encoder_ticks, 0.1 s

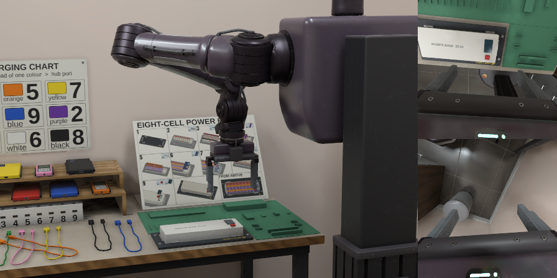R joints 29 5 13 87 -4 -116 54, 559 -332 174, 0 0 -100, 90 43 0, 110. L joints 102 52 -120 133 -70 -9 -13, 323 190 144, 1 0 -100, 0 -100 0, 110. Torso joints 799. Base. Camera -1245 680 576, 95 -26 -18, -27 -96 -1
2377,2103,2196,3034,2000,732,2666,110,3204,2645,685,3564,1252,1944,1903,110,799,0,0,2048

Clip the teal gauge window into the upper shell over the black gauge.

done
